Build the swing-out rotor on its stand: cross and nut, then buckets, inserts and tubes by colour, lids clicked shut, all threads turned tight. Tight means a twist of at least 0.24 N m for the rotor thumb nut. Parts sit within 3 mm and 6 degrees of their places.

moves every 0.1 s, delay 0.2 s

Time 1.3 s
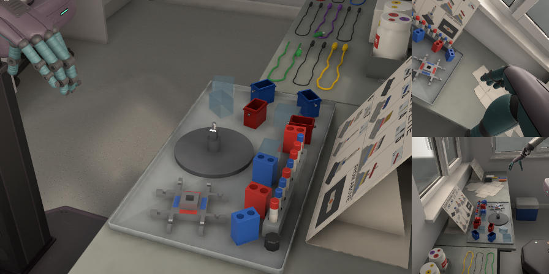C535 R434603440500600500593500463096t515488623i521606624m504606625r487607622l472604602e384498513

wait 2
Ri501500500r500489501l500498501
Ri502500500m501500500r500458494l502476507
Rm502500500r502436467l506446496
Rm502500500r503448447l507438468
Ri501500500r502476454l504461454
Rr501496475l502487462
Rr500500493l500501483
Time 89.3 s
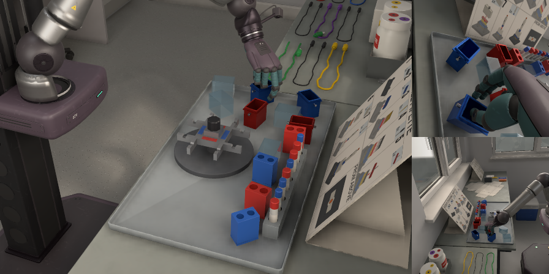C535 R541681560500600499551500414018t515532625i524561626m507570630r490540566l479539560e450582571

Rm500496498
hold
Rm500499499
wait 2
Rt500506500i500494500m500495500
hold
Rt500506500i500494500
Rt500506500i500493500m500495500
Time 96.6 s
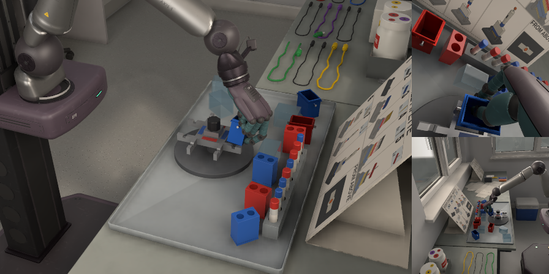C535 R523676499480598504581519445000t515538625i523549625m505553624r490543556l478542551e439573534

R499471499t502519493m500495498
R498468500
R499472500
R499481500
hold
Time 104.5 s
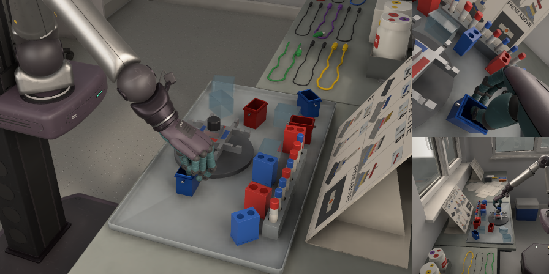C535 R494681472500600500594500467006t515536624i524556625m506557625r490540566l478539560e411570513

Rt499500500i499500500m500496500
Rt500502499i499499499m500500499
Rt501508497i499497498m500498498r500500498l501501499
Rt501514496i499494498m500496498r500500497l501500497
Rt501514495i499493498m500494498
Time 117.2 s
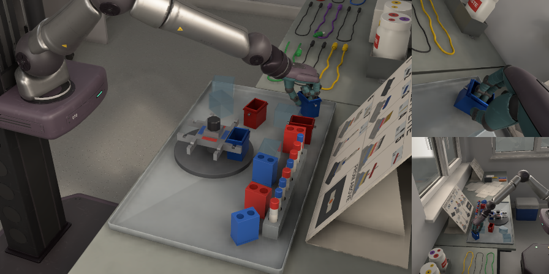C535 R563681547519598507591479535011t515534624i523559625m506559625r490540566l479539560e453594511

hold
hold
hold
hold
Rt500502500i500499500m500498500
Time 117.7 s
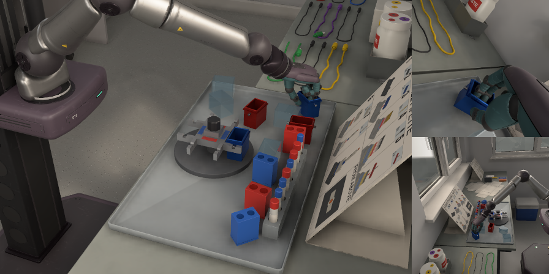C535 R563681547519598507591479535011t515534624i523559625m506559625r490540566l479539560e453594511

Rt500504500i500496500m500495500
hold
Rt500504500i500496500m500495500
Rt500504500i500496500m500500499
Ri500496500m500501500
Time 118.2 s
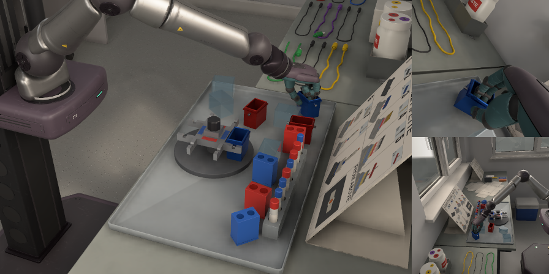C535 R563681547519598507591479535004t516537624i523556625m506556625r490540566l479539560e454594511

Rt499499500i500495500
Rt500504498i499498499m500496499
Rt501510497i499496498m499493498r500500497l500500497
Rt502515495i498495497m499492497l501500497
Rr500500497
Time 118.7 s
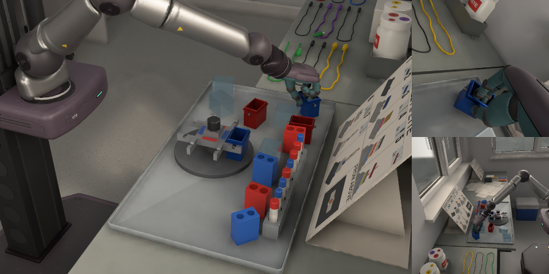C535 R563681547519598507591479535000t515538624i524553626m507554625r490540566l479539560e454594511

Rt501513495i499493497m500493497r500500497l501501497
Ri499493497
Rr500500497
Rr500500497l500500498
R499492500501501499500
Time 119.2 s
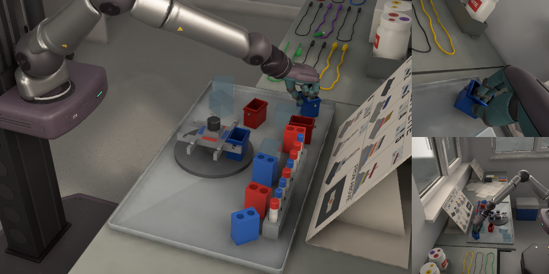C535 R563681547519598507591479535000t516540624i524553625m507554625r490540561l479540555e454594511

R498483500501503498500r500501497l500500498
R496469499502508496500
R492457498502514493500
R483453494502518491500r499501499l500501499
R472455490502521490500
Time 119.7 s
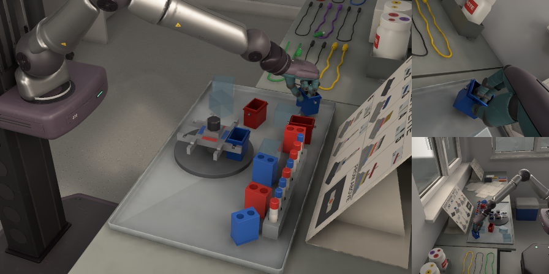C535 R563675547522597507592477531000t516540624i524553625m507554625r490541557l479540552e450588515

R462465484502522489500
R454475480501523489500r500501499l500501499
R449484477500523489500
R447488476500523489500
R446491476499523489500
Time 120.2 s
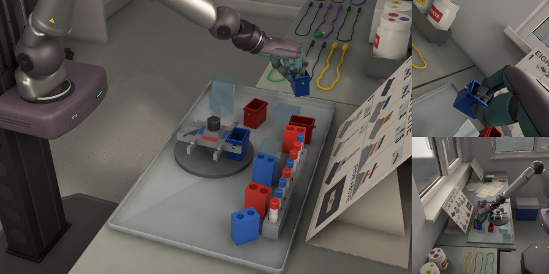C535 R550661542537593501593463502000t516540624i524553625m507554625r490542556l478542551e433570537

R446492476498522489500
R445494475497521490500
R444495474497518492500
R441495473498513495500
R437494471m499492496r500501500
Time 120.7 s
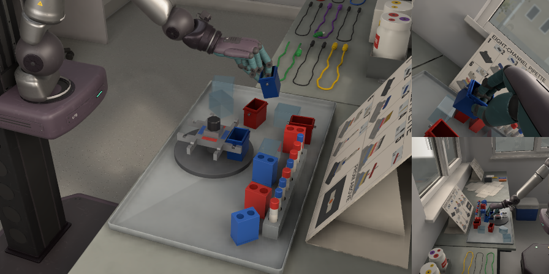C535 R529657533550586486582448475000t515540624i524553625m507554625r490542556l478542551e417563550

R435493470
R433493469
R436495471
R440498473
R452505478501500504500
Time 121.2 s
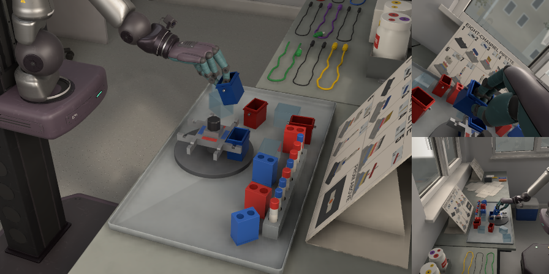C535 R504654521551584480578445469000t515540624i524553625m507553625r490543556l478542551e395561551

R466511484503500509500
R480516489505500515500
R490519493507500519500
R496518495507500519500
R499516497507500518500
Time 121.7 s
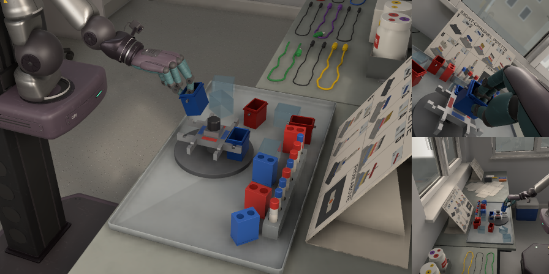C535 R487658514542589484583455468000t515540624i524553625m507553625r490543556l478542551e384562552

R500513497505500515500
R500509498503500511500
hold
hold
hold
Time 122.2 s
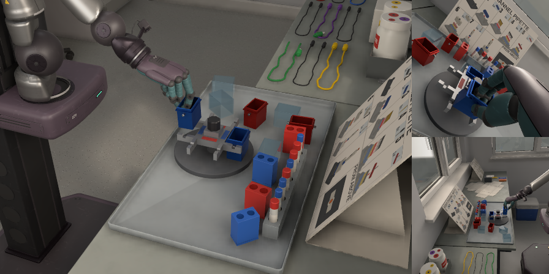C535 R486664513522597492591477465000t515540624i524553625m507553625r490543556l478542551e388561549

hold
hold
Rt502513496
hold
hold
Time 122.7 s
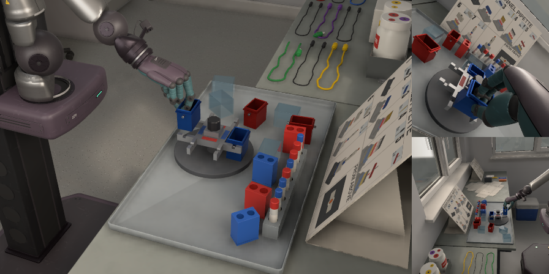C535 R486664513520598492591478465000t516540624i524553625m507553625r490543556l478542551e388561549

hold
R500500499499500500500
R500501499498500500500
R501503499498499500500
R500504499498499500500
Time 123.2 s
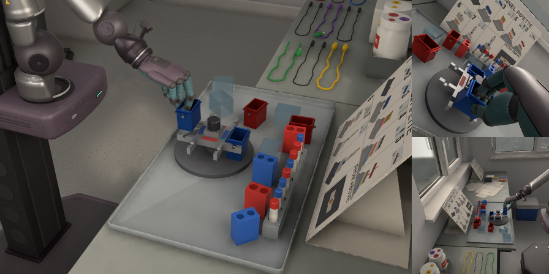C535 R486664513520598491591478465000t516540624i524554625m507553625r490543556l478542551e389561549

R500506500
R499508500
R499514500499500500500
R500519500
R500525499
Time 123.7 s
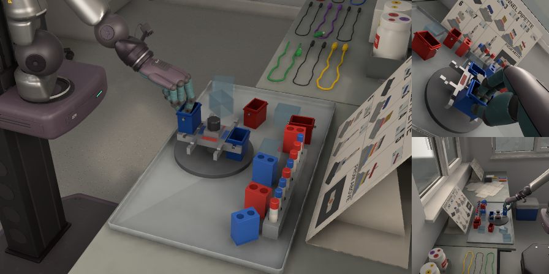C535 R486667513520597489591477466000t516540624i524554625m507553625r490543556l478542551e393561550

R500526499e534501497
R499523499
R499517499
hold
R499504500
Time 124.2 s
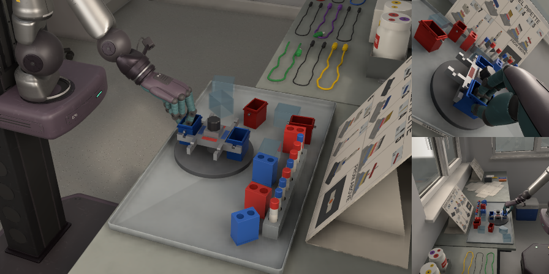C535 R486676512520597489591477466000t516540624i524553625m507553625r490543556l478542551e405561549

hold
hold
hold
hold
hold
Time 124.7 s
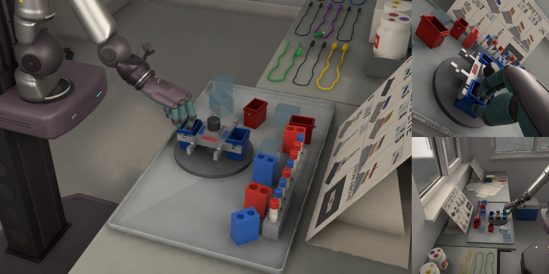C535 R486678513520597489591477466000t516540624i524554625m507553625r490543556l478542551e407561549

hold
hold
hold
hold
hold
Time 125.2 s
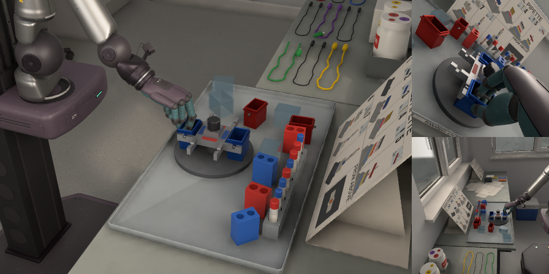C535 R486678513520597489591477466000t516540624i524554625m507553625r490543556l478542551e407561549

hold
hold
hold
hold
hold
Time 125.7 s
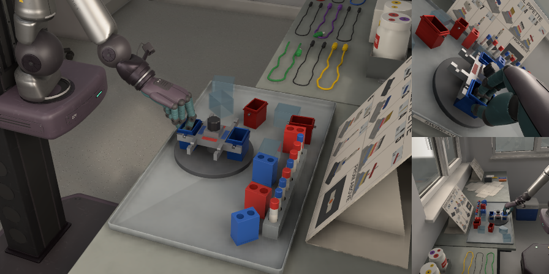C535 R486678513520597489591477466000t516540624i524554625m507553625r490543556l478542551e407561549

hold
hold
hold
hold
hold
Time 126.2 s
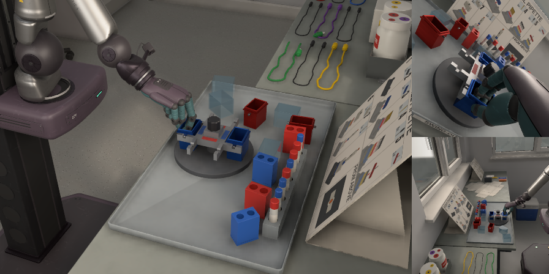C535 R486678513520597489591477466000t516540624i524554625m507553625r490543556l478542551e407561549

hold
hold
hold
hold
Rt501513495i498494498m499492495
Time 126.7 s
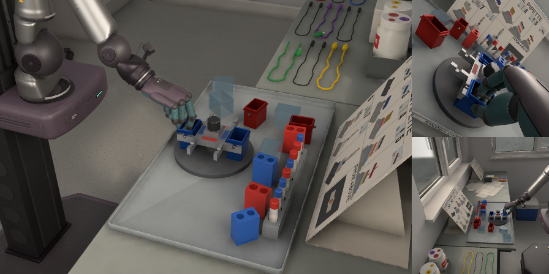C535 R486678513520597489591477466000t516540624i524554625m507553625r490543556l478542551e407561549

hold
hold
hold
hold
hold
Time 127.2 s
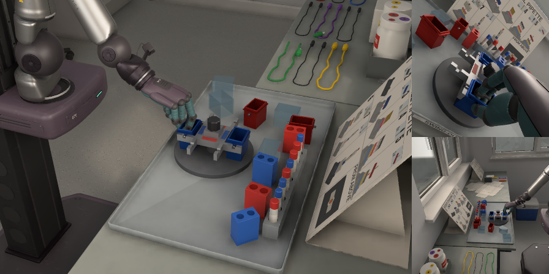C535 R486678513520597489591477467000t516540624i523554625m507553625r490543556l478542551e407561549

Rt501510496i499495498m499493496
Rt500504499i500498500m500497499
Rt500499500i500501500m500501500
Rt500497500i500503500m500503500
Rt500495500i500505500m500505500
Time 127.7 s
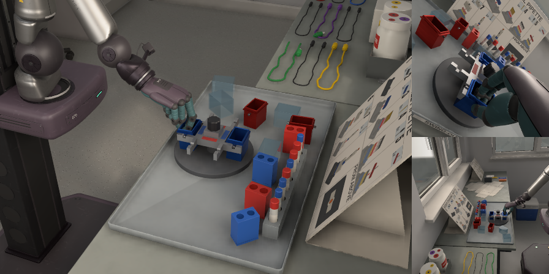C535 R486678513520597489591477466000t516539624i523554626m507554625r490543556l478542551e407561549

Rt500496500i500504500
Rm500503500r500499502l500499501
Rr500497503l500498504
Ri500501500m499501500r500498506l501497504
Rl501499505
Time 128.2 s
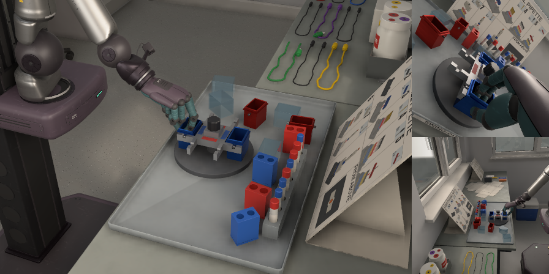C535 R486678513520597489591477466009t516535624i523559626m507559625r490542557l478541551e407561549

Rt499499500r500500503
R499492500r500500502l500500503
R500482500r500500502
R503470501501501501500r500500502l500500502
R507464503502502503500r500500502
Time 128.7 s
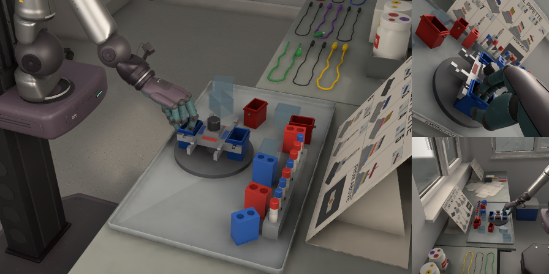C535 R486677513520597489591477466011t515534624i523560626m506559625r490541563l478539557e404561550

R512470506503502505500r500500502l501500501
R515481507503503505500
R517492508502503505500
R518497507502503505500e513500497
R518499507501503505500e516499495
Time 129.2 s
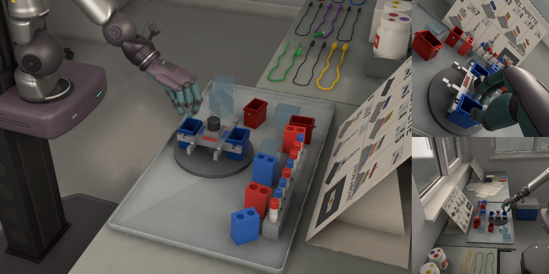C535 R490666514515598491591483464011t515534624i523560626m506559625r490541565l479539559e396561551

R523498509502504505500e524495491
R537502516505505508500e536500486
R551503523507507511500
R562505529509508514500
R565506530509509515500
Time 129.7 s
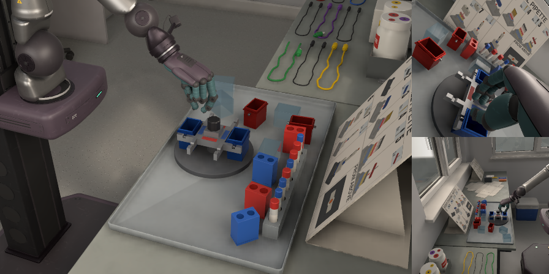C535 R500666519506600495590492458011t515534624i523560626m506559625r490541566l479539559e407562547

R565506531510509515500
R561506529509508514500
R552505525508507511500
R540505519505505507500
R524505512500504498500
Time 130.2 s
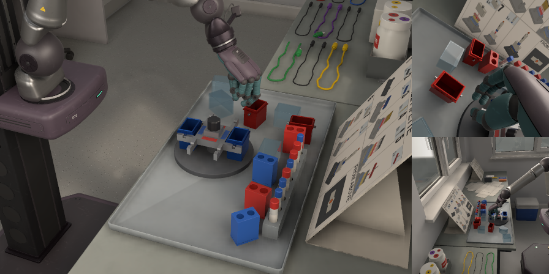C535 R526669531485599508584517448011t515534624i523560626m506559625r490541566l479539559e434570540

R512506507495502490500
R503506503490501484500
R499506503490500483500
R498504502493499488500
hold
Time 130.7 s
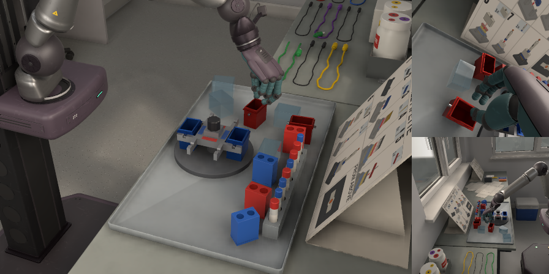C535 R535672535492600505582509444011t515534624i523560626m506559625r490541566l479539559e438571546

hold
hold
hold
hold
hold
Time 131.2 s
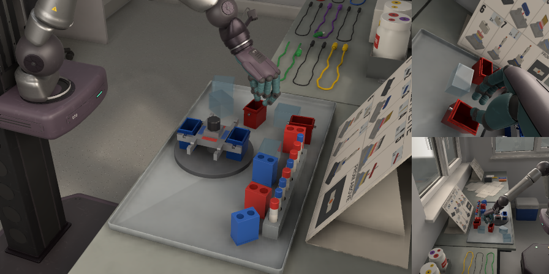C535 R535673535500600500583500444011t515534624i523560626m506559625r490541566l479539559e437571549

hold
hold
hold
hold
hold
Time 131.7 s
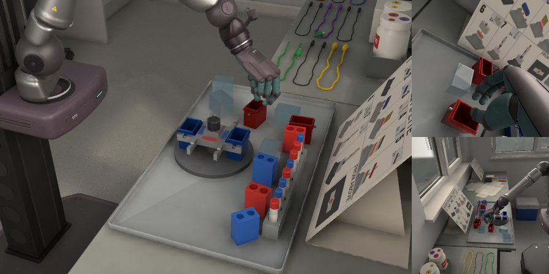C535 R535673535500600500583500444011t515534624i523560626m506559625r490541566l479539559e437571549

hold
hold
hold
hold
hold
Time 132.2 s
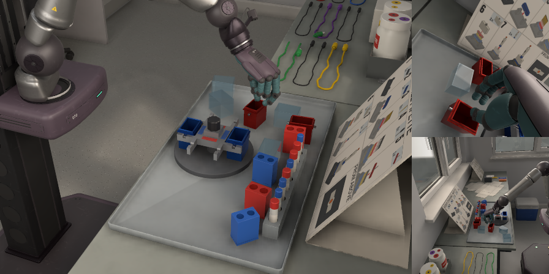C535 R535673535500600500583500444011t515534624i523560626m506559625r490541566l479539559e437571549

hold
hold
hold
hold
hold
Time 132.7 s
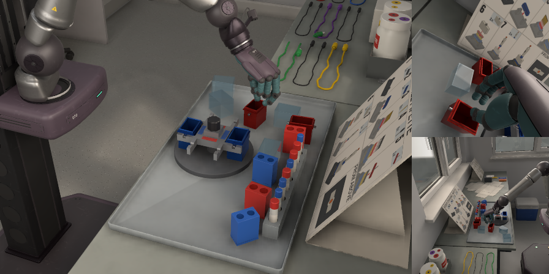C535 R535673535500600500583500444011t515534624i523560626m506559625r490541566l479539559e437571549

hold
hold
hold
hold
hold
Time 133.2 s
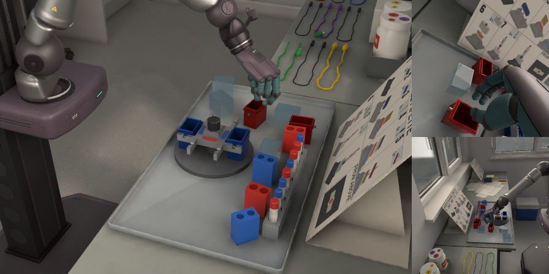C535 R535673535500600500583500444011t515534624i523560626m506559625r490541566l479539559e437571549

hold
R498506500t500499500i500501500m500502500
R498514500
R498521500t500499500
R498522500
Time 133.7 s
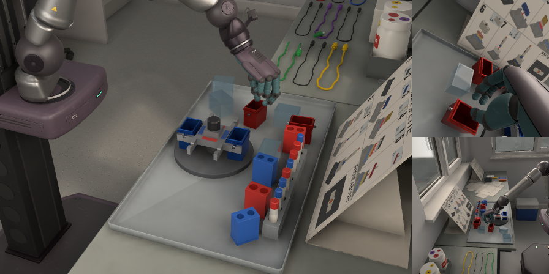C535 R535673535500600500583500444012t515533624i523560625m506560625r490541566l479539559e438571549

R499516500
hold
hold
hold
hold
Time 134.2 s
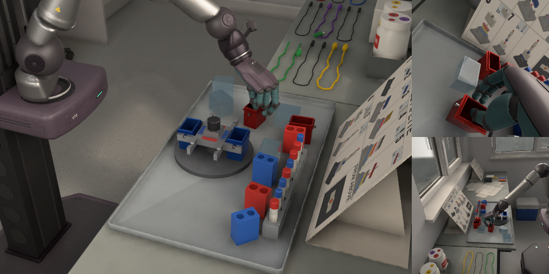C535 R535680535500600500583500444013t515533624i523561626m506561625r490541566l479539559e441573550

hold
hold
hold
hold
hold
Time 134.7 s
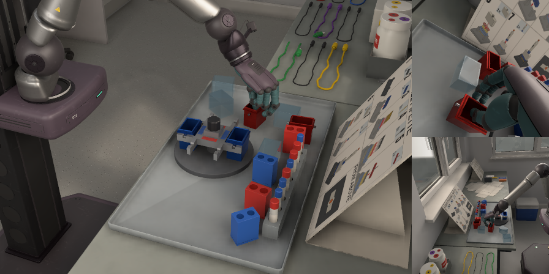C535 R535680535500600500583500444013t515533624i523561626m506561625r490541566l479539559e441573550

hold
hold
hold
hold
hold
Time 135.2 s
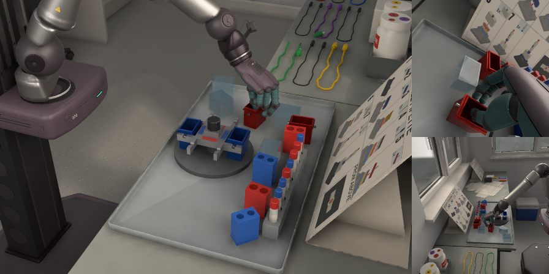C535 R535680535500600500583500444013t515533624i523561626m506561625r490541566l479539559e441573550

hold
hold
hold
hold
hold
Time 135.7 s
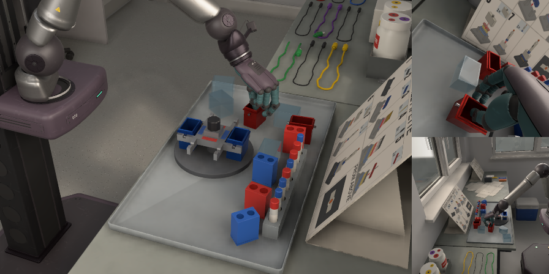C535 R535680535500600500583500444013t515533624i523561626m506561625r490541566l479539559e441573550

hold
hold
hold
hold
hold
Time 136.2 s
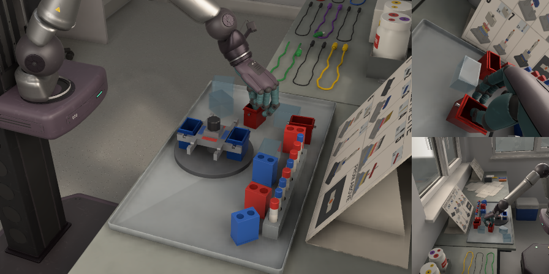C535 R535680535500600500583500444013t515533624i523561626m506561625r490541566l479539559e441573550

hold
hold
hold
hold
hold
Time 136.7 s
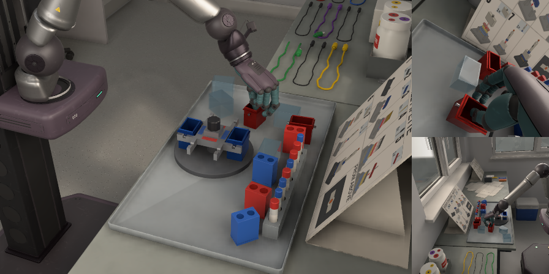C535 R535680535500600500583500444013t515533624i523561626m506561625r490541566l479539559e441573550

hold
hold
hold
Rt500505500i500495500m500495500
hold
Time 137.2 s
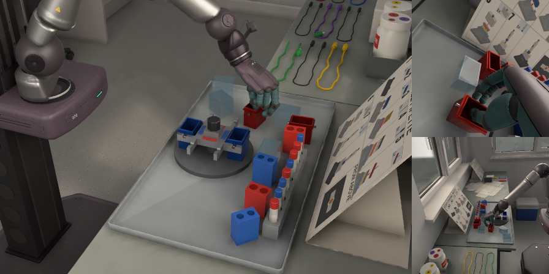C535 R535680535500600500583500444013t515533624i523561626m506561625r490541566l479539559e441573550

Rt500505500i500494500m500495500
Rt500505500i500494500m500495500
Rt500504500i500494500m500495500
Rt500501500i500497499m500495500
Rt501504498i499496498m500499499
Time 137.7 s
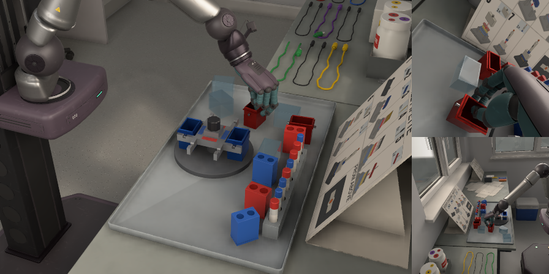C535 R535680535500600500583500444002t515538625i524554626m506555625r490541566l479539559e441573550

Rt501511496i499495497m500498497r500500498l500500498
Rt502516494i498494498m500496497r500500497
Ri498493497l501500497
Rm499494497r500500497
Rr500500497l501501498
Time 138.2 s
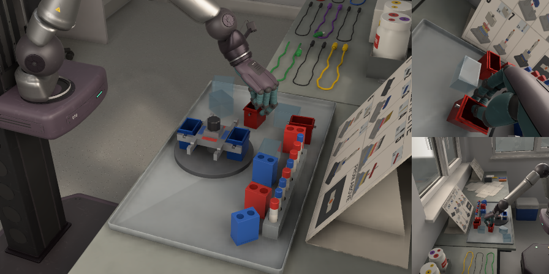C535 R535681535500600500583500444000t515540624i524553626m507554625r490541563l479539558e441573550

Rl500500498
Rr500500497l500500498
R499497500499501500500
R498490500500503500500r500501497l500501498
R499479500500506500500
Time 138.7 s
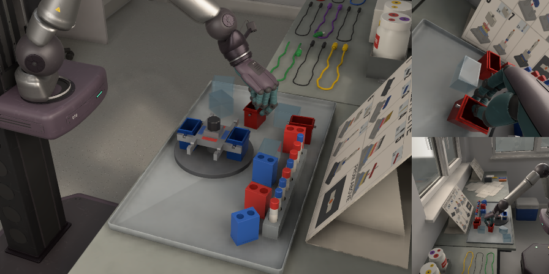C535 R535680535500600500583500444000t515540624i523553625m506554625r490540560l479540554e441573551

R498467498500512500500
R497459497501518500500r499501498l500501498
R494456493501522500500
R490456488501524501500
R484462481501524501500
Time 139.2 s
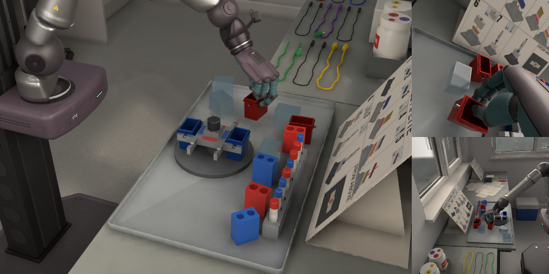C535 R535670535500600500574500433000t515540624i523553625m506554625r490542557l478541552e437570552

R479469474501525501500
R475478468501525501500
R473485465501525501500
R471490463501524501500
R471493462501524500500
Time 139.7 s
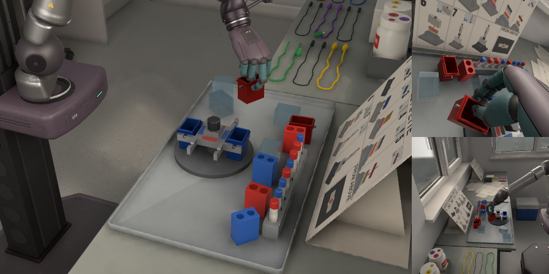C535 R528657526499600502546502411000t515540624i523553625m506554625r490542556l478541551e431568552

R470494462501524500500
R470495462501524500500
R470494463501524501500
R470494462501524501500
R470494462501525500500
